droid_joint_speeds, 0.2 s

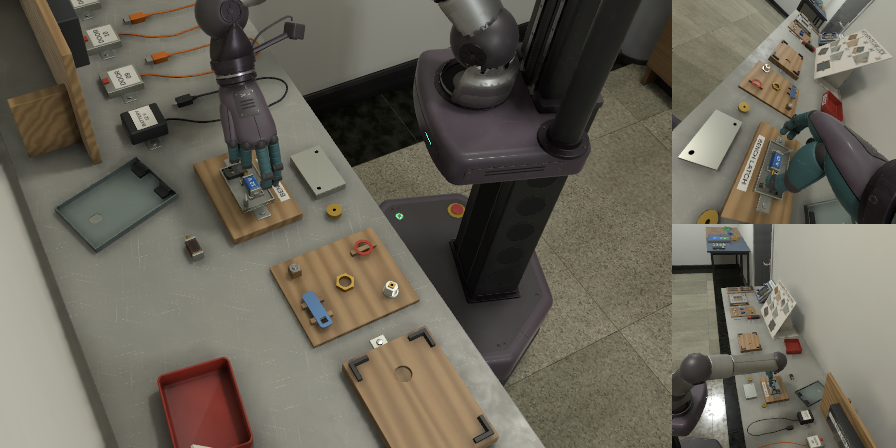R joints 37 42 67 96 -2 58 -80, 462 178 82, -1 -1 -100, -22 98 0, 67, tips 15 6 125, 24 88 126, 6 88 125, -10 40 66, -21 39 59. Torso joints 591. Base. Camera 526 983 1013, -14 -58 -80, -99 16 6

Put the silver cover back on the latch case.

[0.71, -0.93, 0.25, 0.96, 0.69, -1.20, 0.86, 0.30, 0.000, 0.000, 0.000, 0.000, 0.000, 0.000, 0.000, 0.000, 0.000, 0.000, 0.000, 0.000, 0.000, 0.000, 0.000, 0.000, 0.000, 0.000, 0.00]
